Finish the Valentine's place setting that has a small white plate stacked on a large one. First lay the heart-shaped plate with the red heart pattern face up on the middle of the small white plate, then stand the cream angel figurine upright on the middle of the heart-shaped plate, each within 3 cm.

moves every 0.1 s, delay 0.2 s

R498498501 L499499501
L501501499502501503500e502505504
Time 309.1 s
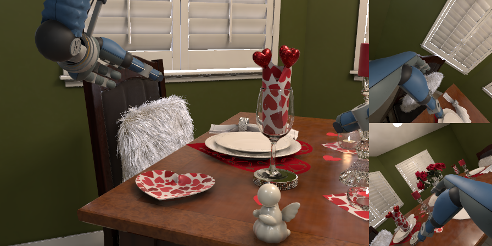C512 R575521387481530593592472528153t526483696i537667699m507668700r478668694e517436257 L467524520570541559564503423154t526517696i537333699m507332700r478331694e462402448

L504505497504504507500e504511510
L509509494508507512500e509520506
R499498500 L513512492511510517500e512528505
L516514491515514522500e515533502
L517516490517517525500e515536505
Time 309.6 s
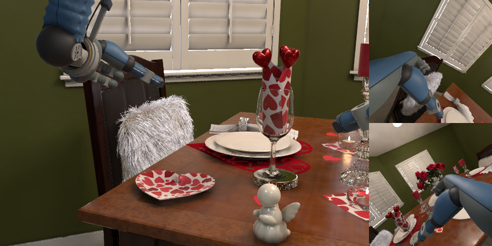C512 R575521387481530593592472528153t526483696i537667699m507668700r478668694e517436257 L470527518568544558559514420154t526517696i537333698m507332700r478331694e463404449

L518517490517519526500e514536500
L518517491517520526500e511533503
R498498501 L517516491517521526500e510529498
L516515491517522526500e508524501
L515514491516523526500e507521492
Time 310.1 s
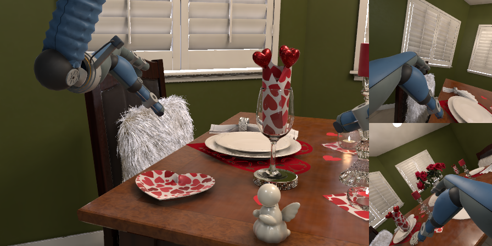C512 R575521387481530593592472528153t526483696i537667699m507668700r478668694e517435257 L478534514563556554525551418154t526517696i537333698m507332700r478331694e468417449

L515514490515524525500e505516495
L514513490515525525500e503512497
L513513489514525524500e501505503
L512512489514526524500e499498507
L512512488513527523500e497495509
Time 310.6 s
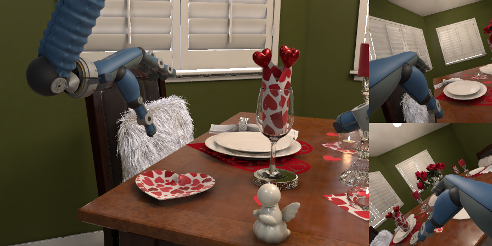C512 R575521387481530593592472528153t526483696i537667699m507668700r478668694e517436257 L484542510556568548474569432154t526517696i537333698m507332700r478331694e471425448

L510511487512528523500e494488513
L509510486511528522500e492482514
L508508485510529521500e490476514
L508506483510530521500e489472508
L506505482509531521500e487468507
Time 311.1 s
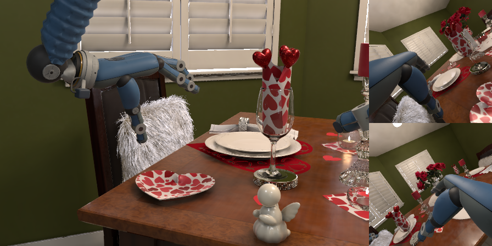C512 R575521387481530594592472528153t526483696i537667699m507668700r478668694e517436257 L489548504547578541428561466154t526517696i537333698m507332700r478331694e470422451

L505504481508531520500e484464508
L504503481507532519500e485466503
L503503480506532519500e483465503
L502502480506533519500e484467499
L502501480505533518500e485470497
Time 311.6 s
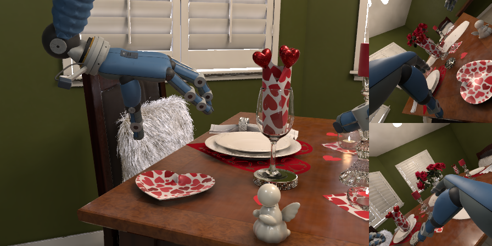C512 R575521387481530593592472528153t526483696i537667699m507668700r478668694e517436257 L493551495539586532408537512154t526517696i537333698m507332700r478331694e465410453

L501502480505533518500e483471503
L501501480504533517500
L501501480503534516500
L500502479502535516500e495492500
L500503479501535515500e497497504
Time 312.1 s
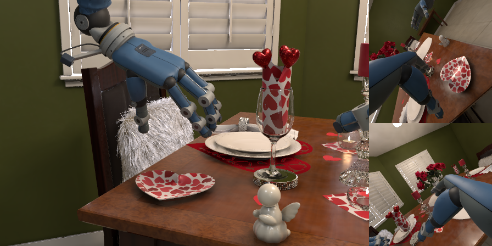C512 R575521387481530594592472528153t526483696i537667699m507668700r478668694e517436257 L494554485528593524420509559154t526517696i537333698m507332700r478331694e458397451

L500504479500535514500e501503503
L500505479500535513500e504508505
L500506479499535513500e510516499
L500508478498535512500e515523496
L499510477497535512500e517528499
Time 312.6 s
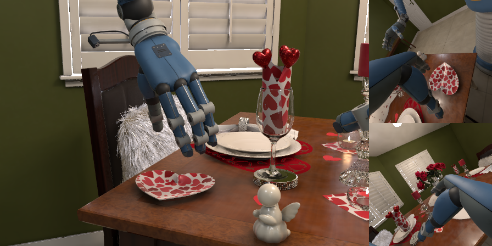C512 R575521387481530593592472528153t526483696i537667699m507668700r478668694e517436257 L494556476518597514456495590154t526517696i537333698m507332700r478331694e457395450

L499514477497534511500e519533498
L499517478496533510500e519537499
L499521481496528508500e517538507
L500525484495520507500e515539512
L500525489496511504500e513536513
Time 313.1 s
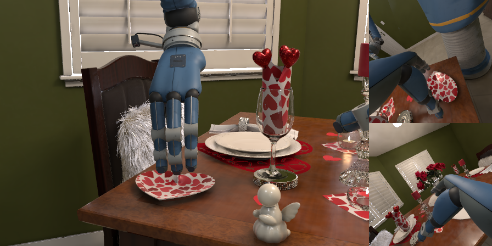C512 R575521387481530594592472528153t526483696i537667699m507668700r478668694e517435257 L493562465505600503514496599154t526517696i537333698m507332700r478331694e463404448

L499523494e510530510
L498517497e507521506
Le504513504
hold
hold
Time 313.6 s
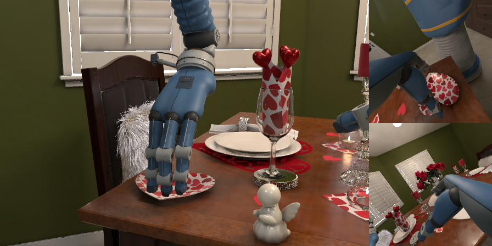C512 R575521387481530593592472528153t526483696i537667699m507668700r478668694e517435257 L493572461499600499528502596154t526517696i537333698m507332700r478331694e467416451

hold
L499499501500500500500
hold
L498501500
L497503499
L497504498
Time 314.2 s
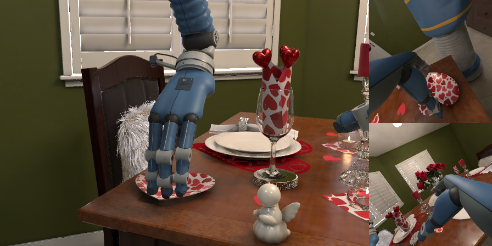C512 R575521387481530593592472528153t526483696i537667699m507668700r478668694e517435257 L493572461500600499528501596154t526517696i537333698m507332700r478331694e468416451

L497505498
L498505499
L498505500
L498505500
L498505500
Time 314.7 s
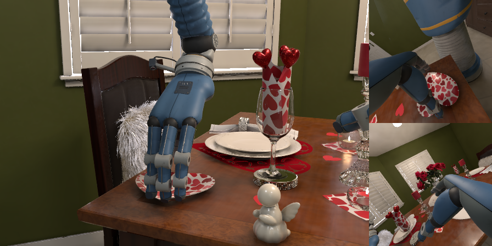C512 R575521387481530593592472528153t526483696i537667699m507668700r478668694e517435257 L493574460500600499528501596154t526517696i537333698m507332700r478331694e468418451

L499505500
L499505501
L499505501
L498505501
L498505500
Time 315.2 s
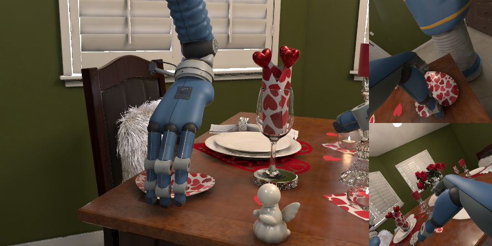C512 R575521387481530593592472528153t526483696i537667699m507668700r478668694e517435257 L493577460500600499528501596154t526517696i537333698m507332700r478331694e469420452

L499505500
L499505500
L499499500
hold
hold
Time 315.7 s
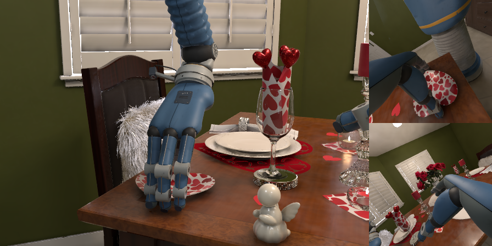C512 R575521387481530593592472528153t526483696i537667699m507668700r478668694e517435257 L493579460500600498528502596154t526517696i537333698m507333699r478331694e469422452

hold
hold
hold
L499498501501500500500t500498501i500502501m500503500r500503500
L499497501t500490502i500510501m500511500r500511500
Lt500489501i500511501m500512500r500512500
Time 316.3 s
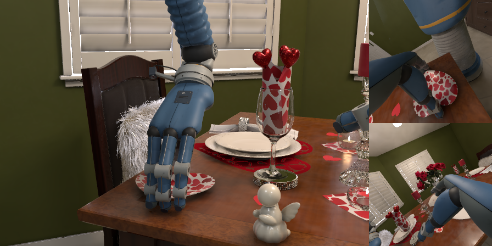C512 R575521387481530593592472528153t526483696i537667699m507668700r478668694e517436257 L493579460500600498528502596154t526518696i537333698m507332699r478331694e469422452

Lt500485501i500512500m500512500r500512500
Lt500495500i500496500m500504500r500512500
Lt500497501i500501500m500501500r500503500
Lt499493502i500505501
Lt499489502i500508501m500503500
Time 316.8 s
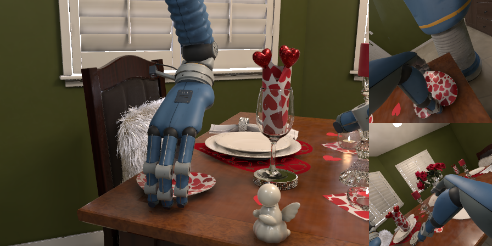C512 R575521387481530593592472528153t526483696i537667699m507668700r478668694e517435257 L493579460500600499528501596138t527507697i537343699m507343699r478348694e469421451

Lt500489502i499505501
Lt501488502i499506501m500505501r500501500
Li499507501
L498498500
L497497500m501505500
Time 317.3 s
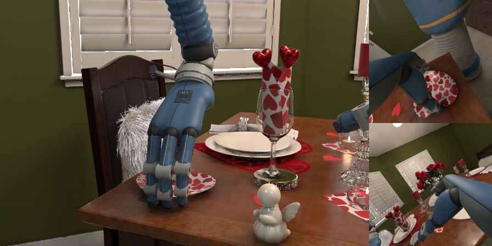C512 R575521387481530593592472528153t526483696i537667699m507668700r478668694e517435257 L493579460500600499528501596137t526506698i537343700m507343699r478348694e469421451

hold
hold
hold
hold
L499493501
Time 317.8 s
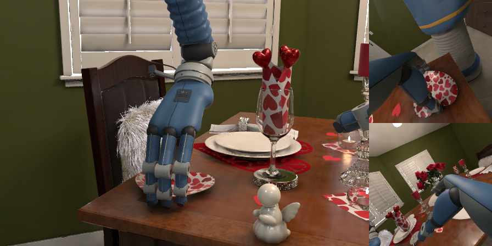C512 R575521387481530594592472528153t526483696i537667699m507668700r478668694e517435257 L492578460500600499528501596136t527506698i537344700m507344700r478348694e469421451

L499487502
L499478504
L499470507
L500463514500495500500
L501459523500490500500
L503460536499482501500
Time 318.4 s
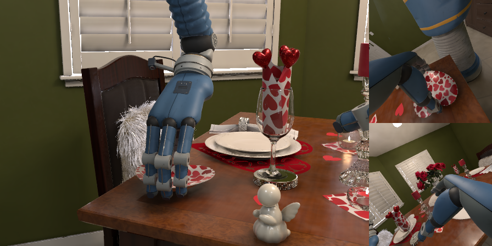C512 R575521387481530594592472528153t526483696i537667699m507668700r478668694e517436257 L492573461500600499528501596136t527506698i537344700m507344700r478348694e468416450

L505465548499476500500t499489501e486487536
L506473558499471501500e485493544
L507480563500468500500e485497547
L508487566500466500500
L511490565501464500500
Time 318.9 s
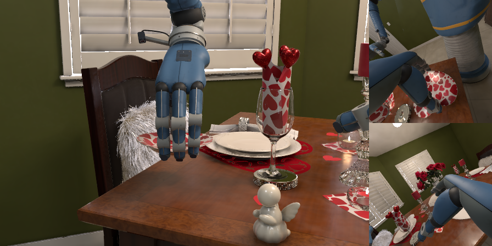C512 R575521387481530594592472528153t526483696i537667699m507668700r478668694e517436257 L494557476500600499502501600136t526506698i537344700m507344700r478348694e461406460

L515492564501463499500
L521493561501462499500
L531493555502462499500
L540493547502462499500
L550494540502463499500e503510503
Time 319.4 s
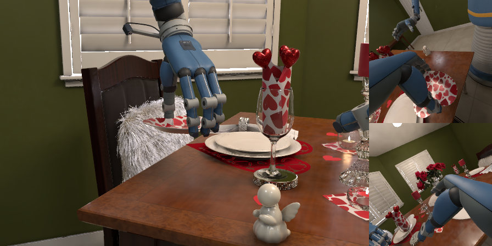C512 R575521387481530593592472528153t526483696i537667699m507668700r478668694e517435257 L500553503499600498450502587136t526506698i537344700m507344700r478349694e455406477

L555495534502463499500e506512499
L558497531502464499500
L560499529503465499500
L560503528503467498500
L559509526503470498500
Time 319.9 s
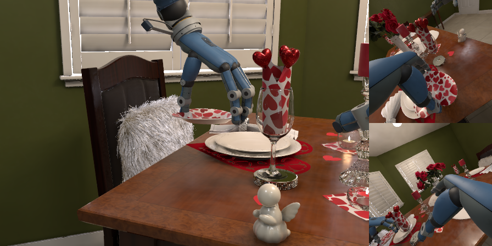C512 R575521387481530593592472528153t526483696i537667699m507668700r478668694e517436257 L520552521499600497412500547136t526506698i537344700m507344700r478349694e455409479

L555517524503475497500
L549524521503481497500
L537529515503488497500
L525531510
L514528505
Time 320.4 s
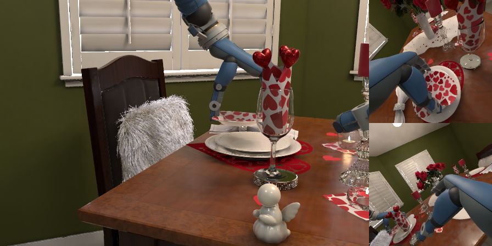C512 R575521387481530593592472528153t526483696i537667699m507668700r478668694e517435257 L544557533498600497400498507136t526506698i537344700m507344700r478349694e462422475

L506523502
L502514500
Lt501489502i498506501m502504500
hold
hold
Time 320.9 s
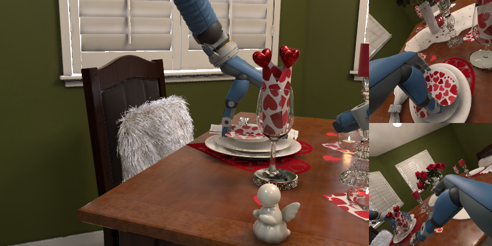C512 R575521387481530593592472528153t526483696i537667699m507668700r478668694e517435256 L552568536499600499400499502136t526506698i537344700m507344700r478349694e465434477

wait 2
L498499499
hold
L498500499
L498502499
L498504500
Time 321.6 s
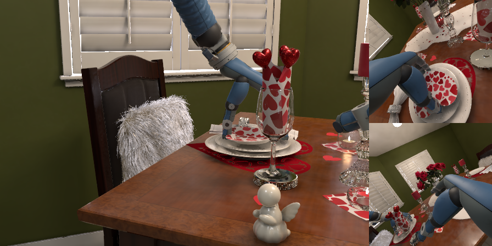C512 R575521387481530593592472528153t526483696i537667699m507668700r478668694e517435257 L552569536500600500400500502137t527506698i537344699m507344699r478349694e464434477

L498505500
L499504500
L499505500
L497499499i500507501m500503501
L497498500
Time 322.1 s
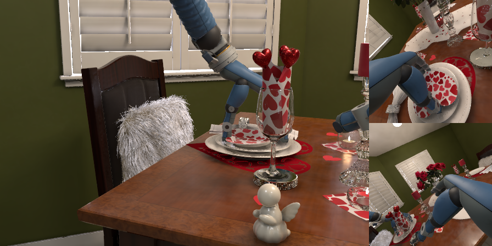C512 R575521387481530593592472528153t526483696i537667699m507668700r478668694e517435257 L552571536501600500400501502137t527506698i537344700m507344699r478349694e464435478

hold
hold
hold
hold
Lt500492501i499505501m500503500
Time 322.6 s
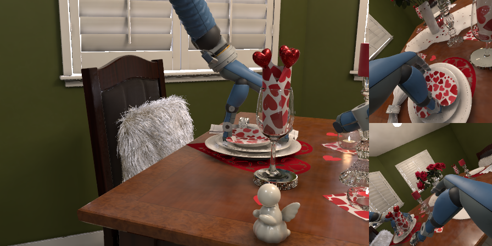C512 R575521387481530593592472528153t526483696i537667699m507668700r478668694e517436257 L552570535502600500400502502136t527506698i538344699m507344699r478349694e464435478

Lt500498500i500501500m500501500
L498498500t500501500i500499500m500499500r500499500
L498497500t500502500i500498500m500498500r500497500
Lt500503500i500497500m500496500r500496500
L498495500t500504500i500495500m500495500r500494500
L498488499t500509498i499495500m500489500r500489500
L498479498i499498500m500488500r500490500
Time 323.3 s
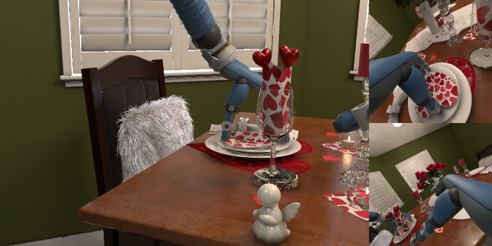C512 R575521387481530593592472528153t526483696i537667699m507668700r478668694e517436257 L552570536501600500400501502142t527509698i538341699m507342699r478346694e464435478

L498465496t500504499i499496499m500494500r500491500
L498455493t500501500m501500500
L498444488500500499500m500502500
L496438483499501497500
L495436477499501496500
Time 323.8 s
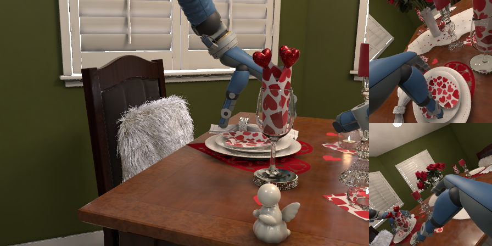C512 R575521387481530594592472528153t526483696i537667699m507668700r478668694e517436257 L552559534501600500400501502154t526518696i537333698m507331699r478332694e464427475

L494436474498501495500
L494438469498501494500e486456481
L493440466498502493500
L492442462498502493500
L491444460498502493500
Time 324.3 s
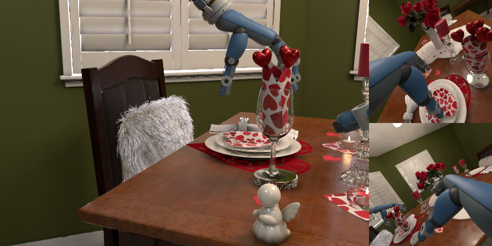C512 R575521387480530594592472528153t526483696i537667699m507668700r478668694e517436257 L551533524510599500401510502154t526517696i537333698m507331699r478332694e459405465

L491447456497502493500
L490449454497503493500
L489453450497503493500
L487457448498503492500
L486462445498503492500
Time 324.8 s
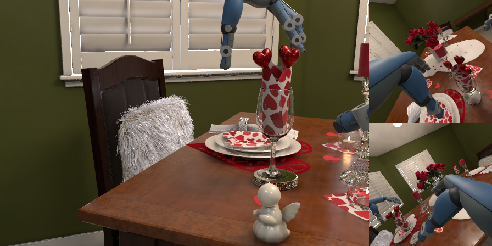C512 R575521387480530594592472528153t526483696i537667699m507668700r478668694e517436257 L548510506523597499403523504154t526517696i537333698m507331699r478332694e448384454

L484467442498503493500e474473480
L483475439497503494500e473475483
L481482436497503494500e472477490
L480492435498503495500e477481493
L479499434498503495500e482486495
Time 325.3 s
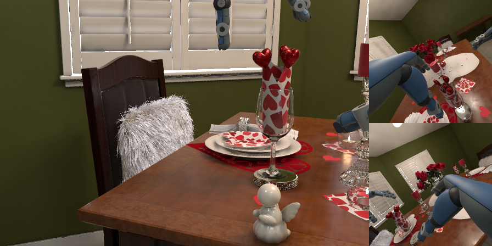C512 R575521387480530594592472528153t526483696i537667699m507668700r478668694e517436257 L543495482535594498407535506154t526517696i537333698m507331699r478332694e436369439

L478508435e486490501
L478516436498503499500e491494505
L478522438e498499507
L478528440499504501500e504503511
L478532442e511507516
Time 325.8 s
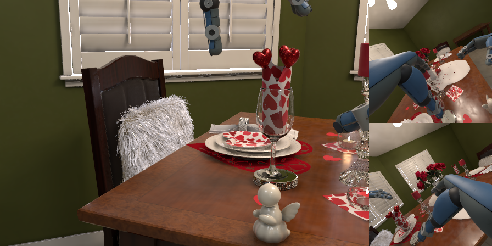C512 R575521387480530593592472528153t526483696i537667699m507668700r478668694e517436257 L535497455542591497409542507154t526517696i537333698m507331699r478332694e427362432

L479536445e518513515
L480540448499503501500e526519517
L481543450e532525519
L483547453e538532521
L486549456499502501500e543538519
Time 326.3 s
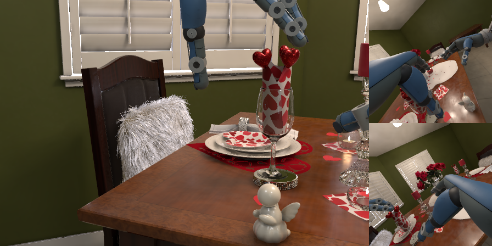C512 R575521387481530593592472528153t526483696i537667699m507668700r478668694e517436257 L527512431541591496410542509154t526517696i537333698m507331699r478332694e430364432

L490551462e546545523
L495551467e546550528
L500547476e541551531
L503541483e534546521
L505531490
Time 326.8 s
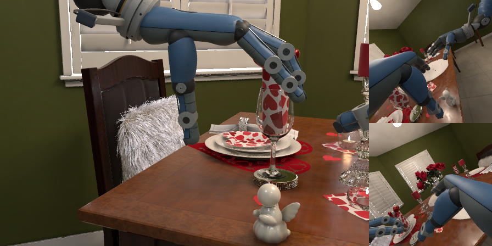C512 R575521387481530593592472528153t526483696i537667699m507668700r478668694e517436257 L523533414541591496409541510154t526517696i537333698m507331699r478332694e447380438

L505523495
L503512498
hold
R498498501 L499500500
hold
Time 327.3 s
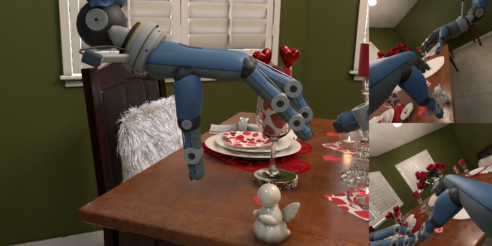C512 R575521387481530594592472528153t526483696i537667699m507668700r478668694e517436257 L526545410541591495409541511154t527517696i537333698m507332699r478332694e457394442

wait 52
L501504500t500494501i500504501m500503500r500501500
L504511500t500483502i500515502m500511501r500510500
L508518499t500483501i500516501m500513500r500511500e514525513
L510522499t500486500i500512500m500512500r500511500e515531522
L511524499t500488500i500510500m500512500r500511500e516534521
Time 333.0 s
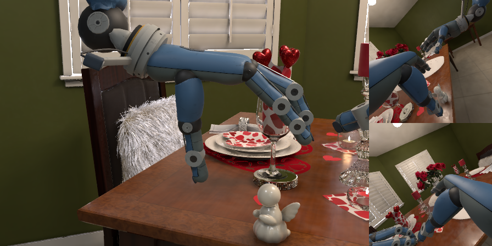C512 R575521387481530593592472528153t526483696i537667699m507668700r478668694e517436257 L526546410540591495409541511153t527514697i537336699m507333699r478333694e458396442

L510525500500501499500t500486500i500512500m500512500r500511500
L510524499t500485500i500512500m500512500r500511500
L509523499t500488500i500511500m500512500r500512500
L508519499t500490500i500512500m500512500r500512500
L506514500t500491500i500512500m500512500r500512500
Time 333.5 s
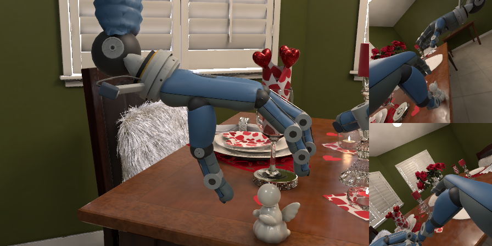C512 R575521387481530593592472528153t526483696i537667699m507668700r478668694e517435257 L531558409540591495409541512101t527486698i537361700m507356699r478354694e464407448

Lt500492500i500512500m500512500r500512500
L500502501t500492500i500512500m500512500r500512500
Lt500492500i500505500m500512500r500512500
Lt500492500i500506500m500510500r500512500
Lt500499500m500505500r500505500
